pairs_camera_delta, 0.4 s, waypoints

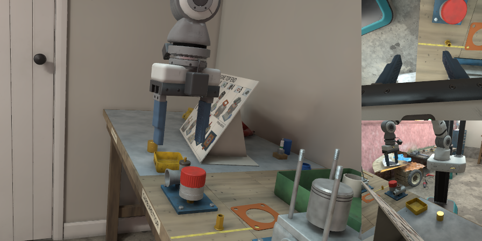R -1 27 527, -10 98 20, 87 -1 50, 72. Camera 307, 10 -98 -20

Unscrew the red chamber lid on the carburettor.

position x=+29 y=+10 z=+77 rotation rx=-5.1 ry=+49.9 rz=+9.9
